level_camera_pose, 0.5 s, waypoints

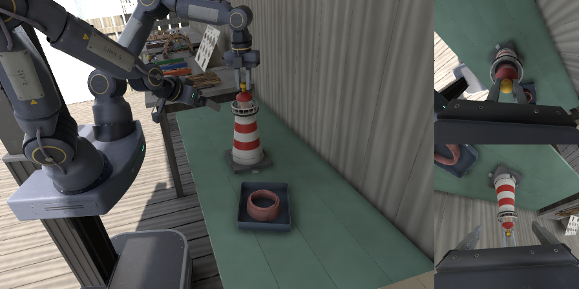R -78 327 789, 53 61 58, -74 0 67, 110. L 62 336 943, 0 100 0, 90 0 -44, 25. Base. Camera 661, -5 52 85, 99 10 0
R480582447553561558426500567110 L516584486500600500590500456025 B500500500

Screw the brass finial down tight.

R481582447 L516584486500600500499500400000
